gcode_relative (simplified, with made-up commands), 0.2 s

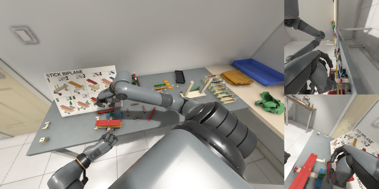R 486 -86 147, -3 12 -99, 74 67 6, 7, tips 17 30 107, 25 63 109, 6 44 75, -13 40 66. L 362 -14 66, 68 -51 -53, 41 86 -31, 9, tips 17 -29 108, 26 -64 109, 6 -44 75, -13 -40 66. Base. Camera 112 -49 609, 52 -41 -75, -62 -78 0

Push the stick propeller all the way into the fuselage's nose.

T1 G91 G1 X-4.0 Y-3.0 Z23.6 A0.0 B0.0 C0.0 S7.4
T2 G91 G1 X-27.3 Y-5.5 Z22.2 A0.0 B0.0 C0.0 S8.7
